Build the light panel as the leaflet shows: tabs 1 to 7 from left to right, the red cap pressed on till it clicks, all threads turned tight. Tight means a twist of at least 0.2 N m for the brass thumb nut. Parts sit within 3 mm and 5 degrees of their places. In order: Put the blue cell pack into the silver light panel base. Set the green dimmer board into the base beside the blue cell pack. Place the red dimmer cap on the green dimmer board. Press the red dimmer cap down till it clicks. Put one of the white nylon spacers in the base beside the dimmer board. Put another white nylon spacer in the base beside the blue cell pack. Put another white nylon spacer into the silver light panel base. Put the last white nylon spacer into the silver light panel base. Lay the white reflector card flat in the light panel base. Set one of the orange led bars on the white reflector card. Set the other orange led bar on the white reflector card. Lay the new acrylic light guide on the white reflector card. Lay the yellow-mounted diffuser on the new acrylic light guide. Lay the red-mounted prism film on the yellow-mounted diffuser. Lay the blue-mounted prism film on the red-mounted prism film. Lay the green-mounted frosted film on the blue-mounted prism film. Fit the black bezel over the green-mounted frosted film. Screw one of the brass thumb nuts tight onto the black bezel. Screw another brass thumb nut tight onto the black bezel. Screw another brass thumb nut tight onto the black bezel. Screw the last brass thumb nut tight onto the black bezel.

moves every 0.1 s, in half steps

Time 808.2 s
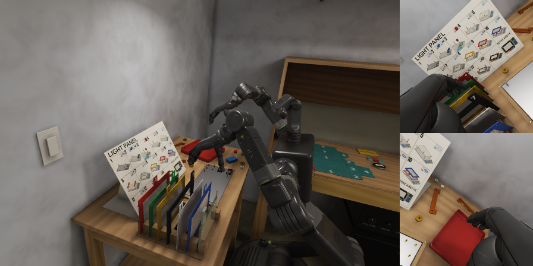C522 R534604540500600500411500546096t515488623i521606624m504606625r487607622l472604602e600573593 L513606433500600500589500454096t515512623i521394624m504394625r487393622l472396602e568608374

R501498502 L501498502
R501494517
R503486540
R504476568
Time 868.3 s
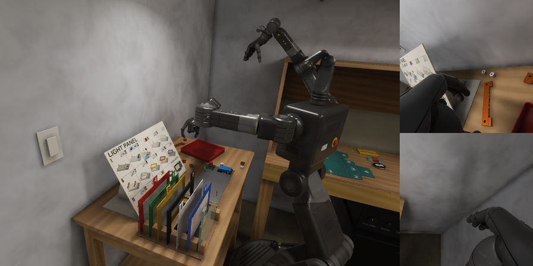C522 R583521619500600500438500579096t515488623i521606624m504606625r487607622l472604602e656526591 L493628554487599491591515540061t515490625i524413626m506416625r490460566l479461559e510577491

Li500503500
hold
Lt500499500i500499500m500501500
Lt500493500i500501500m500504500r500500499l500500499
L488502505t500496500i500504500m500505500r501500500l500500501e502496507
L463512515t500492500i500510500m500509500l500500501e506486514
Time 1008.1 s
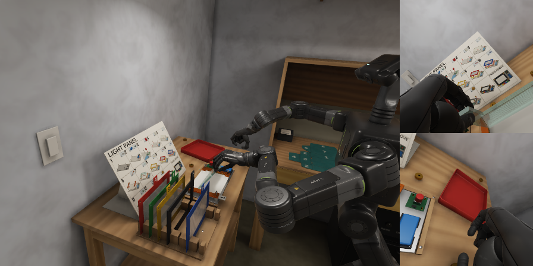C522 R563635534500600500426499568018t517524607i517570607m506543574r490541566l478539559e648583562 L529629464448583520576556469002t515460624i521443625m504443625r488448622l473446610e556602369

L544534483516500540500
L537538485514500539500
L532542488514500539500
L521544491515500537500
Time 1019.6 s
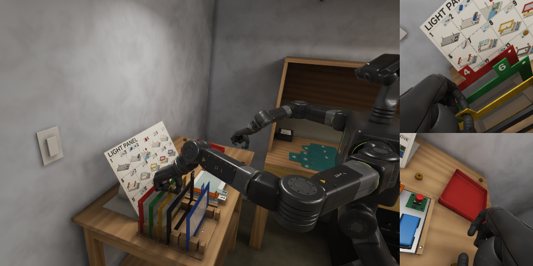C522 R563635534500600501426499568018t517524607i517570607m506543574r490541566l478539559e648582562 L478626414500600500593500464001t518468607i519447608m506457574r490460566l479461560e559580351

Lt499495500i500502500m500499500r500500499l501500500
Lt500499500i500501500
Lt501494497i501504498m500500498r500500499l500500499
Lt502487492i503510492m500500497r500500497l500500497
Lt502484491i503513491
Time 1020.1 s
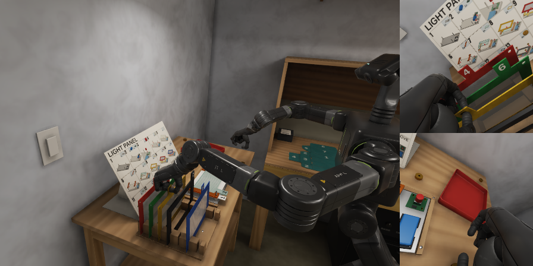C522 R563635534500600501426499568018t517524607i517570607m506543574r490541566l478539559e648582562 L479626414500600500593500464000t518464605i520450606m506456573r490460565l479461559e559580351

Lt502485491i503511492m500500497r500500497l501499497
Lt502483490i503514491m500500497r500500497
Lm500500497l501499498
Lm500500497r500500497l500500498
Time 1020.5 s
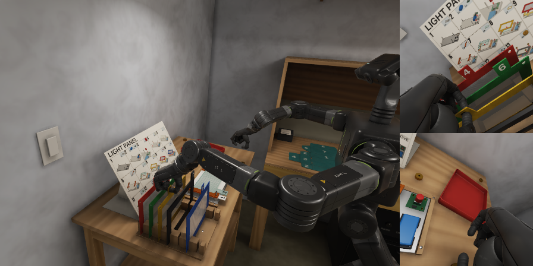C522 R563635534500600501426499568018t517524607i517570607m506543574r490541566l478539559e648582562 L478626414500600500593500464000t518464606i520451607m506455570r490460560l479460554e559580351

Lm500500497l500500498
hold
L502484501t502482489m500500497r500499498l500499498
L502458501
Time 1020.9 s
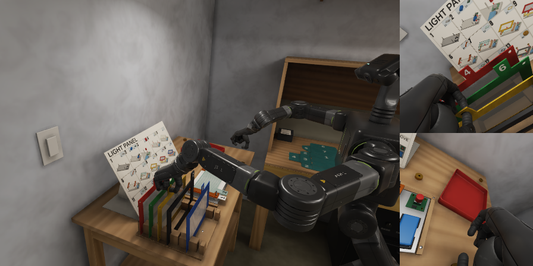C522 R563635534500600501426499568018t517524607i517570607m506543574r490541566l478539559e648582562 L478625414500600500593500464000t518463606i520450607m506455566r490460558l479459552e559580351

L502430501e499472502
L504412501i503514489m500500497r499499499l500499499
L504400499
L504388501502502501500
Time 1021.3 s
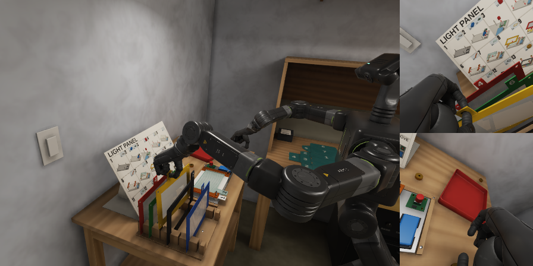C522 R563635534500600501426499568018t517524607i517570607m506543574r490541566l478539559e648582562 L478608414500600500593500464000t518463606i520450607m507454563r490459557l478458551e558574352

L504382501r500498499
L502376501501502502500
L505376504501500504500e496450522
L509376505502500507500e499448520
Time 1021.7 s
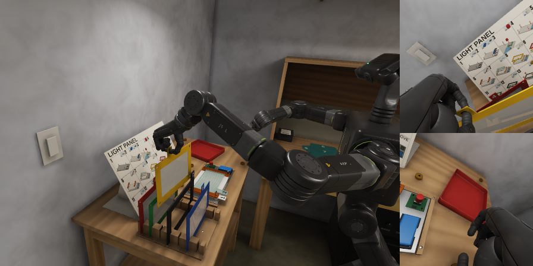C522 R563635534500600501426499568018t517524607i517570607m506543574r490541566l478539559e648582562 L478588414498600501593502463000t518463606i520450607m507455563r490457556l478458551e557567355

L521390514504500514500
L535414524510500525500
L545444533516498533500
L551470535516498538500
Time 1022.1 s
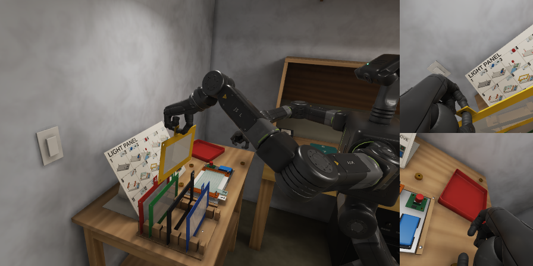C522 R563635534500600501426499568018t517524607i517570607m506543574r490541566l478539559e648582562 L483571418483598507592518464000t518463606i520450607m507455563r490457556l478458551e560562352

L550490537516498538500
L551500539516498538500
L551506541517498536500
L551508541517498536500
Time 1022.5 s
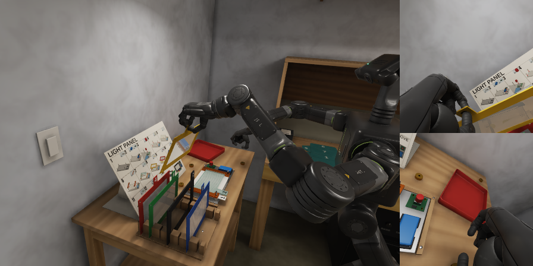C522 R563635534500600501426499568018t517524607i517570607m506543574r490541566l478539559e648582562 L492570427457588518583547470000t517463606i520450607m507455563r490457556l478458551e564568344

L551510541516498538500
L553512542516500538500
L551516541516500538500e505522491
Re500502500 L551518541517498536500e501522498
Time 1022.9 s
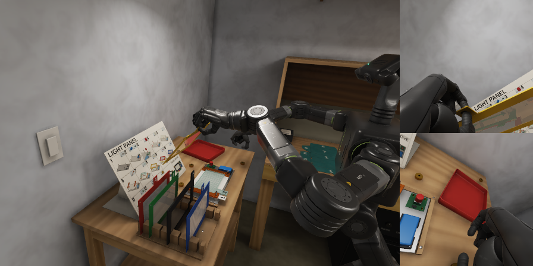C522 R563635534500600501426499568018t517524607i517570607m506543574r490541566l478539559e648582562 L501572435436572527568569477000t517463606i520450607m507455563r490457556l478458551e566573341

L551524541516498538500
L550528543518498538500
L550536543518498538500
L552540544518498538500
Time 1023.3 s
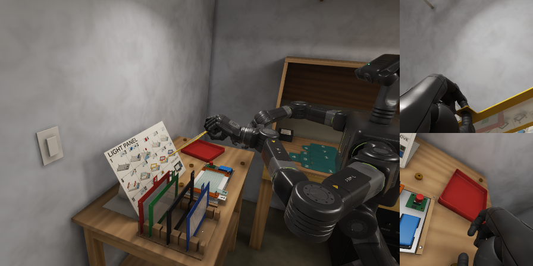C522 R563635534500600501426499568018t517524607i517570607m506543574r490541566l478539559e648582562 L509577442422553532552584486000t517463606i520450607m507455563r490457556l478458551e563579344

L552552544516498538500
L554566546516498538500e476568556
L552582545517500536500e481574561
L550594545516500533500e488582567
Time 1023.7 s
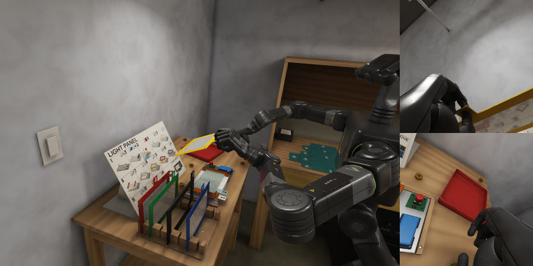C522 R563635534500600501426499568018t517524607i517570607m506543574r490541566l478539559e648582562 L519591452411526537527596498000t517463606i520450607m507455563r490457556l478458551e559592354

L546604542514500531500e495588569
L545606540513500528500e501584571
L544608537513500527500e509584573
L544608537513500527500
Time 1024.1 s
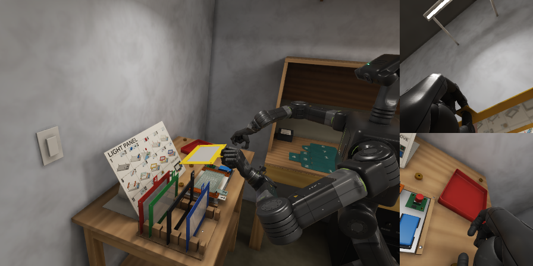C522 R563635534500600501426499568018t517524607i517570607m506543574r490541566l478539559e648582562 L527612460408506538509599507000t517463606i520450607m507455563r490457556l478458551e559609367

L544606537513500527500e535598568
L541604538511500526500e556610561
L538598534511500522500e568608554
L532584528509500519500e568590548
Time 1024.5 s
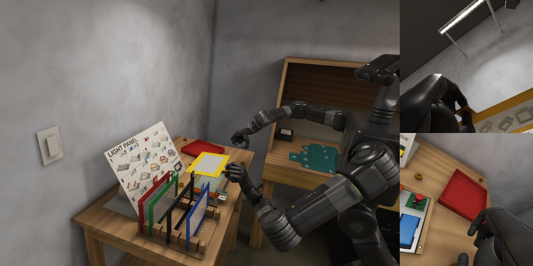C522 R563635534500600501426499568018t517524607i517570607m506543574r490541566l478539559e648583562 L534630466408490538495599514000t517463606i520450607m507455563r490457556l478458551e569629379

L522558519506500514500e552560535
L512530510
L504506501
hold
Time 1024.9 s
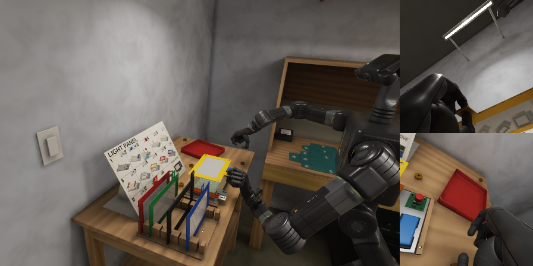C522 R563635534499600500426499568018t517524607i517570607m506543574r490541566l478539559e648582562 L537637469409483538488598517000t517463606i520450607m507455563r490457556l478458551e576637384

hold
hold
hold
L499498496
hold
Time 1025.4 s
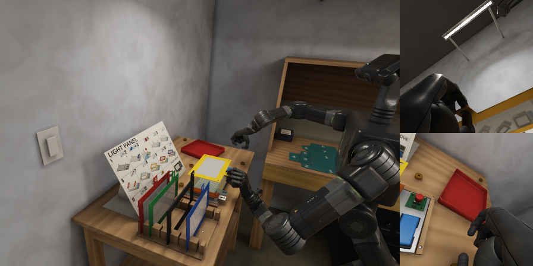C522 R563635534500600500426499568018t517524607i517570607m506543574r490541566l478539559e648582562 L537637468409483538489598517000t517463606i520450607m507455563r490457556l478458551e575636384

hold
L501498498
hold
Lt503483490i503515488
L501506498501500498500
L500520500498500491500
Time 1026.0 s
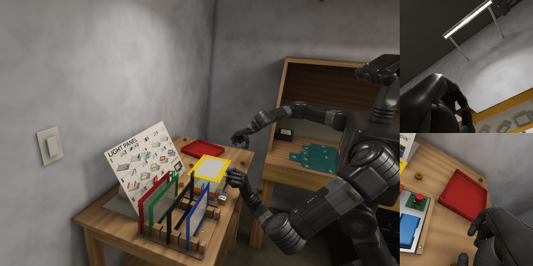C522 R563635534500600500426499568018t517524607i517570607m506543574r490541566l478539559e648582562 L537638468409484538490598516000t517463606i520450607m507455563r490457556l478458551e575636383

L500530500496502486500
L502534501494502484500
L500526500497502489500
L500514500
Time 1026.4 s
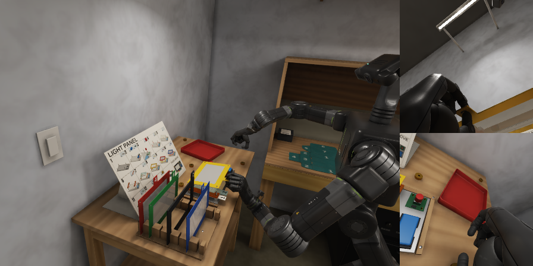C522 R563635534499600500426499568018t517524607i517570607m506543574r490541566l478539559e648582562 L536645469408493539499599514000t517463606i520450607m507455563r490457556l478458551e577638383

hold
L502498499
hold
hold
L502498499500500500500
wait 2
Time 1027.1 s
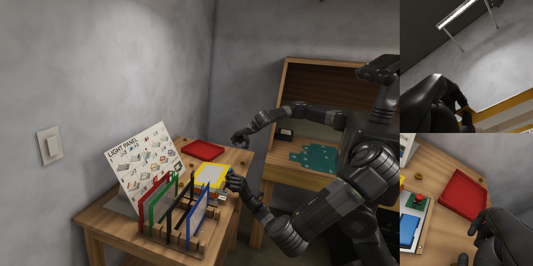C522 R563635534500600500426499568018t517524607i517570607m506543574r490541566l478539559e648582562 L537645469408494539499599514000t517463606i520450607m507455563r490457556l478458551e577638383

hold
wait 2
L502506499
L502512499499502502500
L502516499
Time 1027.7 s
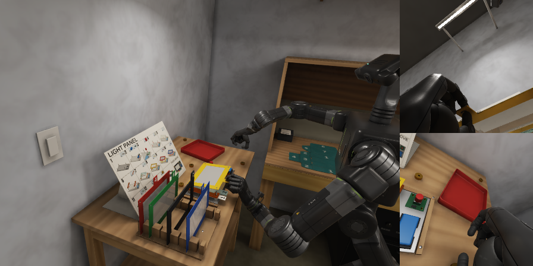C522 R563635534499600500426499568018t517524607i517570607m506543574r490541566l478539559e648582562 L537647469408493540498599513000t517463606i520450607m507455563r490457556l478458551e578639383

L502516499
L502516499501500502500
L503514497
L503514497499500498500
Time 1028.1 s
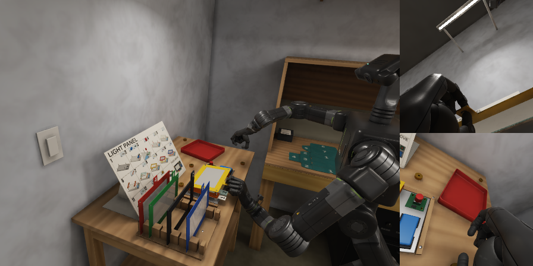C522 R563635534500600500426499568018t517524607i517570607m506543574r490541566l478539559e648582562 L537650469409492540497599514000t517463606i520450607m507455563r490457556l478458551e579640385

L502514499495500488500
L500512500492500483500
L500508500491500481500
L501506498491500479500
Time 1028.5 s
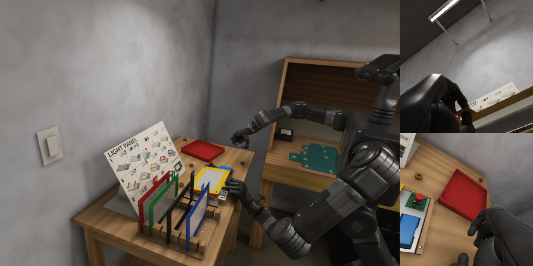C522 R563635534499600500426499568018t517524607i517570607m506543574r490541566l478539559e648582562 L537653469408504540508599508000t517463606i520450607m507455563r490457556l478458551e579640382

L501506498492500477500
L501508498493500481500
L501510498495500488500
hold
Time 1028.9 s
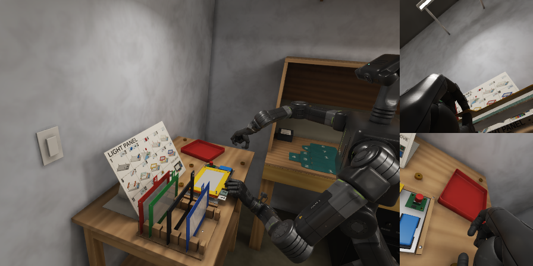C522 R563635534499600500426499568018t517524607i517570607m506543574r490541566l478539559e648582562 L537655469409516540519598504000t517463607i520450607m507455563r490457556l478458551e579640379

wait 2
Lt502491495i502508494
Lt500499500i500501500
Lt500501500i500499500
Lt500502499i500499500
L501500498t500502499i500498500
Lt500504500i500497501
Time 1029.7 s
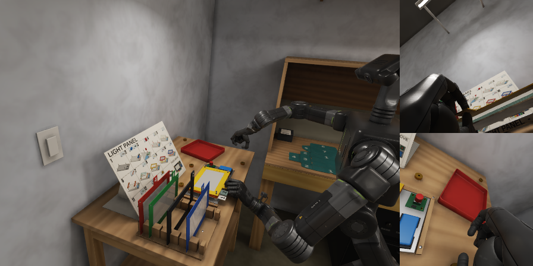C522 R563635534499600500426499568018t517524607i517570607m506543574r490541566l478539559e648582562 L537655469410516540520598504000t517465607i519448608m507455563r490457556l478458551e579640379

Lt500509501i499489500m500502503r500502504l500501503
Lt500510502m500502507r500501503
Lt500509501m500502507r500502507l501502506
Lt500505499i499498500m500500506l500501503
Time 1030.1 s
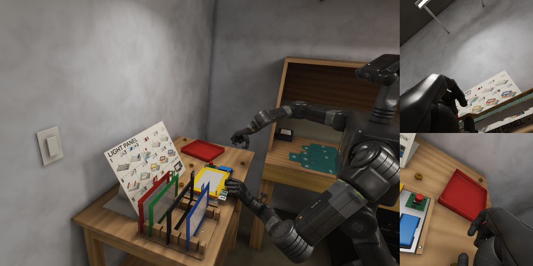C522 R563635534499600500426499568018t517524607i517570607m506543574r490541566l478539559e648582562 L536655469410517539520598504010t517472607i518438608m507457570r490459561l478460556e579640379

L509500496498500499500m500500505r500500504l500500503e496496499
L521502491493500496500t500504499r500500502l500500502
L533500486488502490500r500500502
L536500483486502490500
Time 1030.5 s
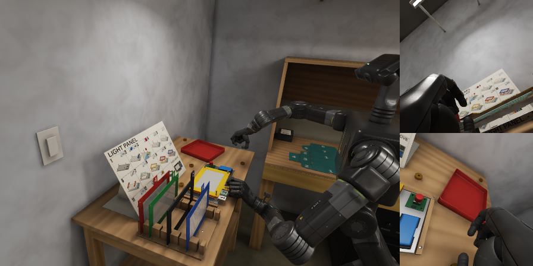C522 R563635534500600500426499568018t517524607i517570607m506543574r490541566l478539559e648582562 L540655467411522539524597499010t518473605i518438608m507457574r490459565l478460558e579639377

L531484486490502491500r500500502l501500501
L517456492t499503501
L507420498498500499500t499500500
L501392498t500495499l500501501e471468484
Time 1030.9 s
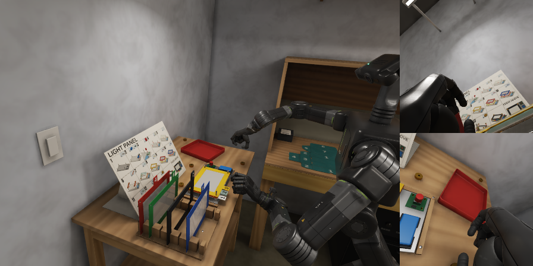C522 R563635534500600500426499568018t517524607i517570607m506543574r490541566l478539559e648582562 L543646466412527538527596495013t517475606i518438608m507457574r490459566l479460559e578637372

L495380496498500499500t500493499e466460482
L486376492497500495500t500494499e462454479
L466388482494500486500t500500501i500501499r500500499e463448469
L438402468489500474500t500500501i500499500r500501500e463432454
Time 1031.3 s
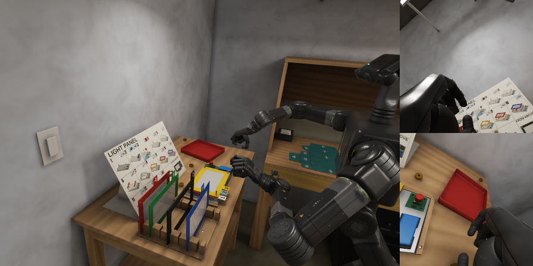C522 R563635534500600500426499568018t517524607i517570607m506543574r490541566l478539559e648583562 L539624464413534537533594492007t517470605i518438607m507457574r490459566l479461560e571628368

L413426455485500465500e465418440
L398452449481500457500e470410436
L392474447480502453500e476408437
L390480447478502450500e483410443
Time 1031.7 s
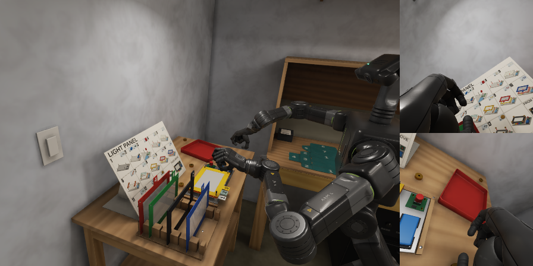C522 R563635534500600501426499568018t517524607i517570607m506543574r490541566l478539559e648582562 L519616454427561532558579480008t517469606i518437608m507457574r490460566l479461560e565611356

L389484444478500450500e487416457
L387484444478500450500e488420470
L386486446480500451500
L384486445479500449500
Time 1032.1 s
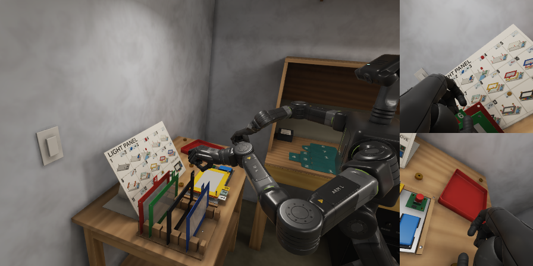C522 R563635534500600501426499568018t517524607i517570607m506543574r490541566l478539559e648583562 L497615443451585521580553470008t517469606i518437608m507457574r490460566l479461560e562596350

L386486448479500449500
L387486450478500450500
L394488454482500453500
L406490457482502460500
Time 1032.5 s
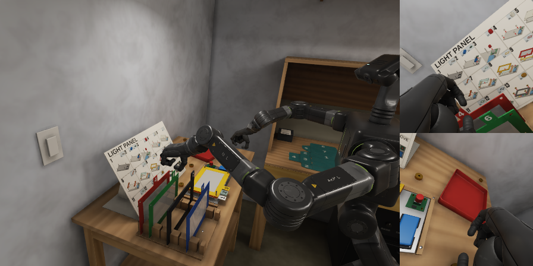C522 R563635534500600501426499568018t517524607i517570607m506543574r490541566l478539559e648583562 L478613434478597510591524466008t517469606i518437608m507457574r490460566l479461560e556587358

L417494462483502464500
L436510470487502472500
L456530479489500478500
L478534488
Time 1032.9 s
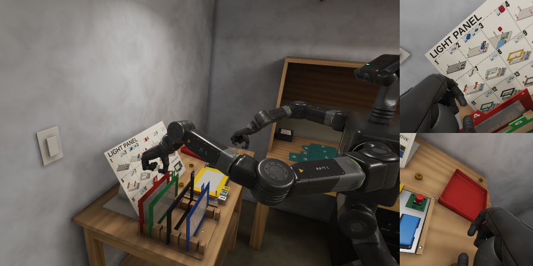C522 R563635534500600501426499568018t517524607i517570607m506543574r490541566l478539559e648583562 L465616427500600501593500464008t517469606i518437608m507457574r490460566l479461560e551582373

L493518496
hold
L504498499500500500500
hold
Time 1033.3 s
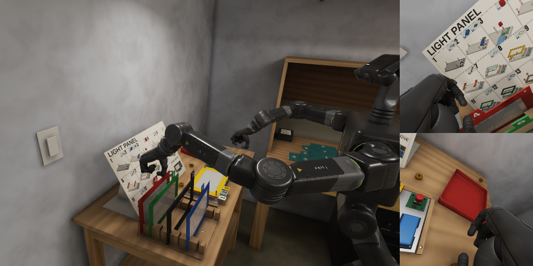C522 R563635534499600501426499568018t517524607i517570607m506543574r490541566l478539559e648583562 L464617427500600500593500464008t517469606i518437608m507457574r490460566l479461560e551583375

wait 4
L504496501
hold
L504496501
hold
hold
hold
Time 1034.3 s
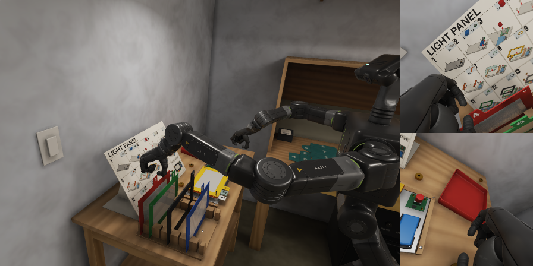C522 R563635534500600501426499568018t517524607i517570607m506543574r490541566l478539559e648583562 L464617427500600500593500464008t517469606i518437608m507457574r490460566l479461560e551583375

L504514501
L503532503499500502500
L504544501
L504540501
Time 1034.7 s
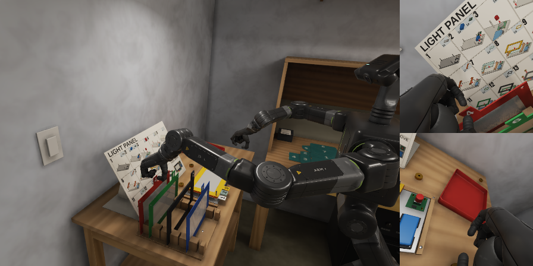C522 R563635534500600501426499568018t517524607i517570607m506543574r490541566l478539559e648583562 L464624427500600500593500464008t517469606i518437608m507457574r490460566l479461560e551585374

L504524501e500504500
L504508501
Lm499499503
Lt500498500i500503500
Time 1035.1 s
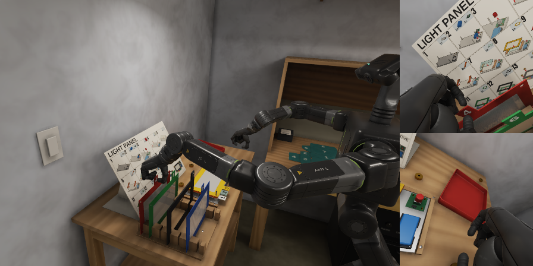C522 R563635534499600501426499568018t517524607i517570607m506543574r490541566l478539559e648582562 L465625428499600500593501464007t517469606i518437608m506457571r490460566l479461560e551585374

Lt500495500i500505500
hold
Li501505500m500500503
Li501505500
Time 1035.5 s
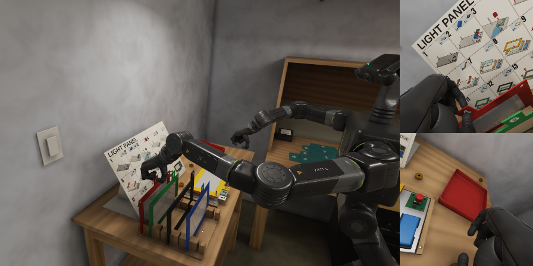C522 R563635534500600501426499568018t517524607i517570607m506543574r490541566l478539559e648582562 L464625428499600500593501464000t517465606i519442608m506457571r490460566l479461560e551585374

Lt500499500i500505500
Lt500498500i500505499
Lt500497500i500505499
Lt500497500
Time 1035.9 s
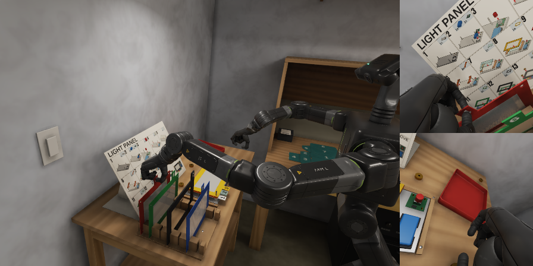C522 R563635534500600501426499568018t517524607i517570607m506543574r490541566l478539559e648582562 L464625428499600500593501464000t517463606i519447608m506457571r490460566l479461560e551585374

Lt500501500i500501500
Lt501495497i501506497m500499502r500499498l500500499
Lt502488492i503511492m500499499r500500497l501500497
Lt503484490i504515489m500500497r500500497
Lm500500497r500500497l501499497
Lt503483490i504516489m500500497r500500497l501499497
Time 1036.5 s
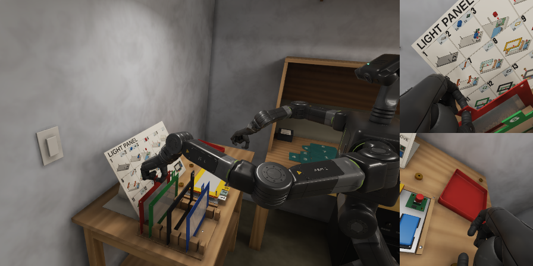C522 R563635534500600501426499568018t517524607i517570607m506543574r490541566l478539559e648582562 L464625428499600500593501464000t517462605i519449607m506457569r490460563l479461557e551585374

Lm500500497r500500497
Lm500500497r500500497l500500498
R502498501 Lm500500497r500500497l500500498
L502490499
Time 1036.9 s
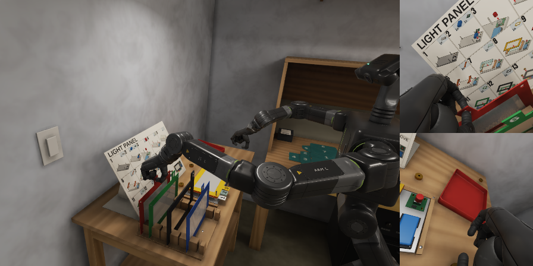C522 R563635534500600501426499568018t517524607i517570607m506543574r490541566l478539559e648582562 L464625428499600500593501464000t517462606i519449608m506456565r490460559l479460554e551585374

L502464499m500499498r500499498l500499498
L503434503
L507412506501502504500
R504498499500500500500 L517418528504502509500r499499499l500499499
